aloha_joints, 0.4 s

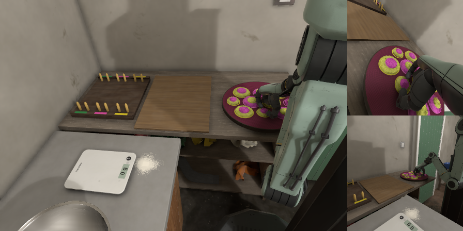R joints 103 -6 138 25 -102 -32, 101 -366 29, 0 0 -100, 52 -85 0, 21, tips 23 28 129, 23 82 130, 8 54 76, -14 52 67. Torso joints 613. Base. Camera 251 389 642, 24 -72 -66, -97 -25 -8
[1.789, -0.097, 2.400, 0.444, -1.785, -0.557, 0.18, 0.023, 0.028, 0.129, 0.023, 0.082, 0.130, 0.008, 0.054, 0.076, -0.014, 0.052, 0.067, 0.613, 0.000, 0.000, 0.000]

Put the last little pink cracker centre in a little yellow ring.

[1.790, -0.088, 2.409, 0.446, -1.800, -0.549, 0.19, 0.023, 0.028, 0.128, 0.022, 0.085, 0.130, 0.008, 0.053, 0.086, -0.013, 0.049, 0.077, 0.613, 0.000, 0.000, 0.000]
